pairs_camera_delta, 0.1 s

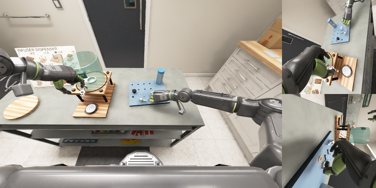R 100 22 679, -19 -10 98, -96 21 -17, 24, tips 16 20 107, 16 74 107, 6 44 74, -10 40 66, -21 39 60. L -297 -25 427, -13 52 85, -71 55 -44, 27, tips 15 -18 125, 16 -76 125, 6 -44 74, -10 -40 66, -21 -39 60. Base. Head 0 52. Camera 599, 0 -62 -78

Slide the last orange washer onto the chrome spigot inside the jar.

R: position x=+1 y=-17 z=+15 rotation rx=+4.0 ry=-1.1 rz=+1.0 grip=-1 thumb thumb_x=+0 thumb_y=+0 thumb_z=+0 index index_x=+0 index_y=+0 index_z=+0 middle middle_x=+0 middle_y=+0 middle_z=+0 ring ring_x=+0 ring_y=+0 ring_z=+0 little little_x=+0 little_y=+0 little_z=+0 | L: position x=+0 y=+0 z=+0 thumb thumb_x=+0 thumb_y=+0 thumb_z=+0 index index_x=+0 index_y=+0 index_z=+0 middle middle_x=+0 middle_y=+0 middle_z=+0 ring ring_x=+0 ring_y=+0 ring_z=+0 little little_x=+0 little_y=+0 little_z=+0 | base forward=+0 left=+0 turn_left=+0.0 | head pan=+0.0 tilt=-0.1
